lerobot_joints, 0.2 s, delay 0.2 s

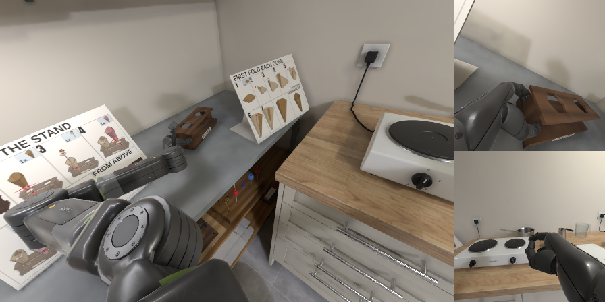R joints 42 73 0 118 91 -54 47, 478 -272 280, 32 69 -65, 92 -7 38, 0, tips 32 78 95, 29 110 121, 5 40 64, -10 37 59, -22 38 54. L joints 114 136 -117 123 -1 -69 165, 200 735 50, 70 58 -41, 64 -77 0, 55, tips 15 -15 124, 24 -84 125, 7 -85 125, -10 -43 56, -22 -41 51. Torso joints 209. Base. Head 60 35. Camera 98 85 456, 33 71 -62, 86 -50 -11
{"right_j1.pos": 41.8, "right_j2.pos": 73.4, "right_j3.pos": 0.0, "right_j4.pos": 118.2, "right_j5.pos": 91.1, "right_j6.pos": -54.2, "right_j7.pos": 46.6, "right_grip.pos": 0, "right_thumb_x.pos": 32.5, "right_thumb_y.pos": 78.4, "right_thumb_z.pos": 94.6, "right_index_x.pos": 28.9, "right_index_y.pos": 110.1, "right_index_z.pos": 121.5, "right_middle_x.pos": 5.5, "right_middle_y.pos": 40.0, "right_middle_z.pos": 63.7, "right_ring_x.pos": -9.8, "right_ring_y.pos": 37.3, "right_ring_z.pos": 58.5, "right_little_x.pos": -21.9, "right_little_y.pos": 37.8, "right_little_z.pos": 54.4, "left_j1.pos": 113.9, "left_j2.pos": 136.4, "left_j3.pos": -117.4, "left_j4.pos": 122.8, "left_j5.pos": -1.0, "left_j6.pos": -68.6, "left_j7.pos": 164.6, "left_grip.pos": 57, "left_thumb_x.pos": 15.3, "left_thumb_y.pos": -14.9, "left_thumb_z.pos": 124.4, "left_index_x.pos": 24.1, "left_index_y.pos": -84.4, "left_index_z.pos": 125.3, "left_middle_x.pos": 6.7, "left_middle_y.pos": -84.7, "left_middle_z.pos": 125.3, "left_ring_x.pos": -9.8, "left_ring_y.pos": -43.4, "left_ring_z.pos": 55.6, "left_little_x.pos": -21.7, "left_little_y.pos": -41.4, "left_little_z.pos": 50.9, "t1.pos": 208.8, "forward.pos": 0.0, "left.pos": 0.0, "turn_left.pos": 0.0, "pan.pos": 60.1, "tilt.pos": 35.0}

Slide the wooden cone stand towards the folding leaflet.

{"right_j1.pos": 41.8, "right_j2.pos": 73.7, "right_j3.pos": 0.3, "right_j4.pos": 118.6, "right_j5.pos": 91.1, "right_j6.pos": -54.3, "right_j7.pos": 47.0, "right_grip.pos": 0, "right_thumb_x.pos": 31.9, "right_thumb_y.pos": 77.9, "right_thumb_z.pos": 93.8, "right_index_x.pos": 28.9, "right_index_y.pos": 109.8, "right_index_z.pos": 120.8, "right_middle_x.pos": 5.5, "right_middle_y.pos": 39.9, "right_middle_z.pos": 63.7, "right_ring_x.pos": -9.9, "right_ring_y.pos": 37.6, "right_ring_z.pos": 58.5, "right_little_x.pos": -21.7, "right_little_y.pos": 37.8, "right_little_z.pos": 54.3, "left_j1.pos": 113.9, "left_j2.pos": 136.7, "left_j3.pos": -117.7, "left_j4.pos": 122.8, "left_j5.pos": -1.0, "left_j6.pos": -68.0, "left_j7.pos": 164.7, "left_grip.pos": 42, "left_thumb_x.pos": 13.8, "left_thumb_y.pos": -33.7, "left_thumb_z.pos": 121.3, "left_index_x.pos": 23.1, "left_index_y.pos": -73.0, "left_index_z.pos": 124.7, "left_middle_x.pos": 5.7, "left_middle_y.pos": -72.9, "left_middle_z.pos": 123.3, "left_ring_x.pos": -10.0, "left_ring_y.pos": -42.7, "left_ring_z.pos": 55.7, "left_little_x.pos": -20.9, "left_little_y.pos": -40.5, "left_little_z.pos": 51.6, "t1.pos": 208.7, "forward.pos": -16.7, "left.pos": -77.4, "turn_left.pos": -0.1, "pan.pos": 60.0, "tilt.pos": 35.0}
